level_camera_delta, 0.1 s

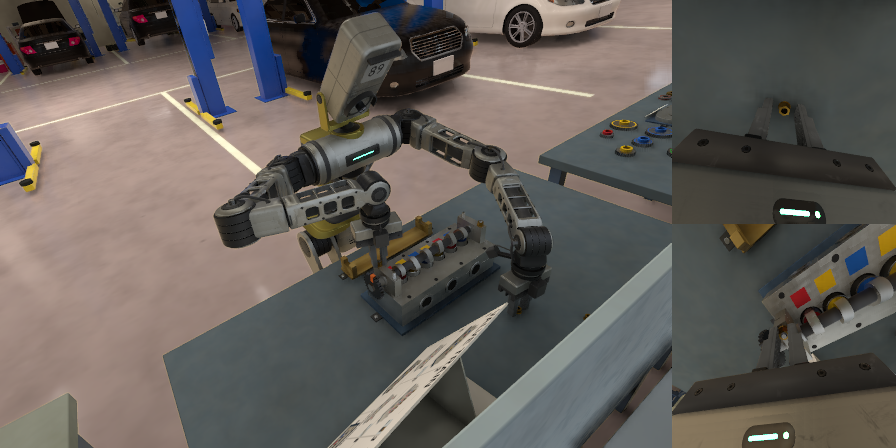R 24 605 682, 0 100 0, 97 0 22, 12. L 352 742 613, 0 100 0, 89 0 45, 31. Base. Camera 758, -8 57 82, 99 14 0

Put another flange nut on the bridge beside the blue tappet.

R500500500500500500488 L500500500500500500500
